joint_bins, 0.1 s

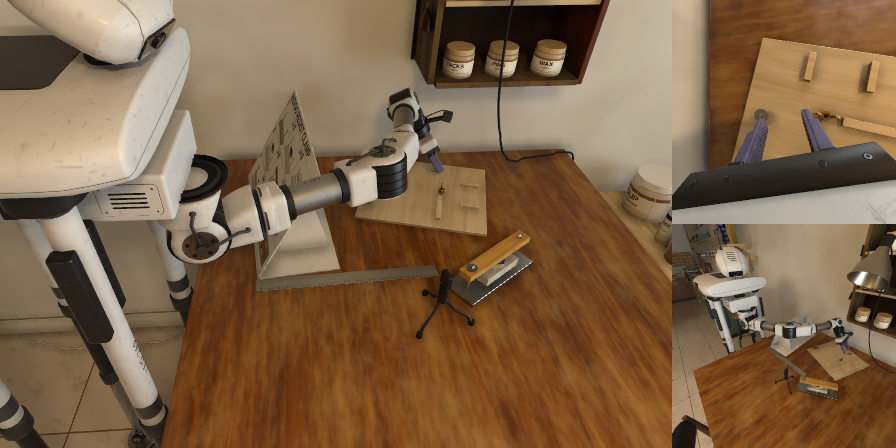R joints -14 94 -98 66 -112 76 75, 791 484 864, 50 8 -86, 16 -99 0, 48. Torso joints 584. Base. Camera 444 -659 1616, 4 76 -65, 100 -5 0

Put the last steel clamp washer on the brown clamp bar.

120 125 129 113 129 123 116 111 128 128 128 128
